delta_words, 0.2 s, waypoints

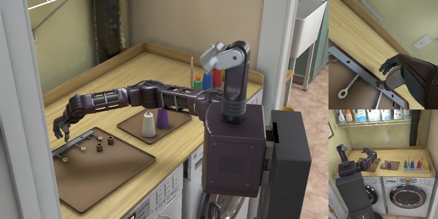R -390 988 1422, -3 100 2, -77 -3 64, 24, tips 12 21 105, 20 58 106, 5 57 105, -8 34 56, -17 33 50. Base. Camera 1054, 0 52 85, 100 0 0

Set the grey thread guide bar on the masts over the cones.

R left 1 down 26 near 1 tipaway 0 open 1t500499500i500501500m500500500r500500500l500500500 B500500500
